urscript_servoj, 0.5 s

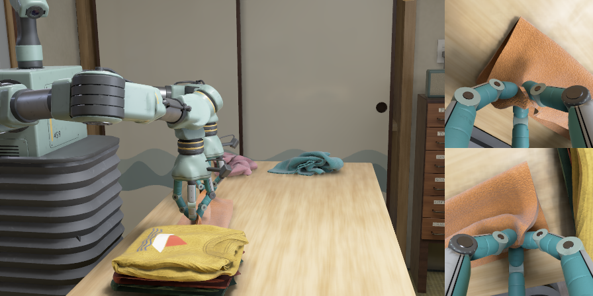R joints 99 30 -107 106 -113 90 6, 477 -122 888, 0 0 -100, -75 -67 0, 4, tips 0 -11 144, 6 6 142, -11 3 144. L joints 82 30 -84 109 -134 116 22, 461 108 888, 0 0 -100, 95 -30 0, 5, tips 0 12 144, 8 -5 143, -9 -3 143. Torso joints 324. Base. Camera 779 -1281 1290, -19 96 -20, 98 19 -3
servoj([1.7325, 0.5214, -1.8703, 1.8469, -1.9655, 1.5740, 0.1024]) # right
rq_move(247) # right
set_thumb([0.000, -0.011, 0.144]) # right
set_index([0.006, 0.006, 0.142]) # right
set_middle([-0.011, 0.003, 0.144]) # right
servoj([1.4394, 0.5247, -1.4603, 1.8975, -2.3417, 2.0192, 0.3810]) # left
rq_move(246) # left
set_thumb([0.000, 0.012, 0.144]) # left
set_index([0.008, -0.005, 0.143]) # left
set_middle([-0.009, -0.003, 0.143]) # left
set_torso([0.324])
set_base([0.000, 0.000, 0.0000])

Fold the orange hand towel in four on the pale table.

servoj([1.6873, 0.5350, -1.8837, 1.9124, -2.0199, 1.5424, 0.1795]) # right
rq_move(241) # right
set_thumb([0.000, 0.006, 0.133]) # right
set_index([-0.013, -0.008, 0.127]) # right
set_middle([0.012, -0.007, 0.127]) # right
servoj([1.3848, 0.5367, -1.4735, 1.9634, -2.3817, 1.9957, 0.4448]) # left
rq_move(243) # left
set_thumb([0.000, -0.005, 0.134]) # left
set_index([-0.012, 0.007, 0.127]) # left
set_middle([0.012, 0.007, 0.127]) # left
set_base([0.000, 0.000, -0.0004])
